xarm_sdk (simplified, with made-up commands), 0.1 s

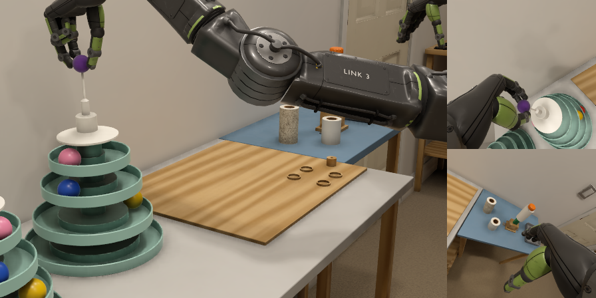R 477 -316 295, 0 0 -100, 100 0 0, 96, tips 15 -12 123, 21 106 124, 4 106 125, -13 107 122, -28 104 102. L 520 602 343, 0 -1 -100, -95 -30 0, 23, tips 15 -27 124, 24 -64 125, 6 -66 126, -10 -43 56, -22 -42 51. Base. Camera -483 1141 543, 73 -62 -30, -65 -76 1
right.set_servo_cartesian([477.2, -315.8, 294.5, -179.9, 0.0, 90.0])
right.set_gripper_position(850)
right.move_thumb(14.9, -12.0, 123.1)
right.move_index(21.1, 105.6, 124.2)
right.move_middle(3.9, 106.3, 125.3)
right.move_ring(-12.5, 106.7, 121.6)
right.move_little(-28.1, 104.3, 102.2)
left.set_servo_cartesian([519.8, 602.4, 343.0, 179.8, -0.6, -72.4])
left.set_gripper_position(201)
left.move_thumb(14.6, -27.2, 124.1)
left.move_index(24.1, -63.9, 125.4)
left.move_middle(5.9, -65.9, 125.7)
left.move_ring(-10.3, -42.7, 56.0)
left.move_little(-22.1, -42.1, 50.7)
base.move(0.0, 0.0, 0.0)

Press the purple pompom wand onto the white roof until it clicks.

right.set_servo_cartesian([477.4, -315.9, 294.4, -179.8, 0.0, 90.0])
left.set_servo_cartesian([519.3, 602.3, 340.5, 179.8, -0.5, -72.4])
left.set_gripper_position(71)
left.move_thumb(15.8, -43.1, 119.4)
left.move_index(23.0, -55.6, 123.1)
left.move_middle(6.3, -58.4, 122.5)
left.move_ring(-10.4, -43.0, 55.9)
left.move_little(-21.7, -42.1, 50.6)
base.move(0.1, 0.1, 0.0)
